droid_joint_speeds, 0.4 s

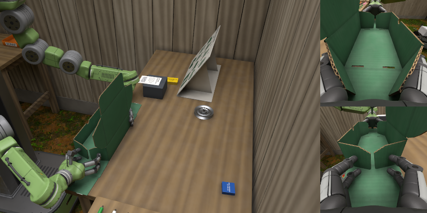R joints 28 12 47 23 118 -138 36, 536 -195 814, 8 94 -34, 100 -9 0, 72, tips 18 -45 146, 18 43 146, -18 42 147, -18 -41 147. L joints 10 14 45 22 108 -123 28, 556 54 806, -6 -92 -38, -100 7 0, 126, tips 18 84 140, 18 -85 138, -18 -83 140, -18 83 140. Torso joints 621. Base. Camera 973 -842 1640, -17 77 -61, 98 21 0

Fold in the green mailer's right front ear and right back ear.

[-0.21, -0.23, 0.12, 0.20, -0.12, 0.28, -0.03, 0.45, 0.000, 0.000, -0.001, 0.000, 0.008, -0.001, 0.000, 0.004, 0.001, 0.000, -0.009, 0.000, 0.00, 0.00, 0.00, 0.00, 0.00, 0.00, 0.00, 0.00, 0.000, 0.000, 0.000, 0.000, 0.000, 0.000, 0.000, 0.000, 0.000, 0.000, 0.000, 0.000, 0.000, 0.000, 0.000, 0.000]
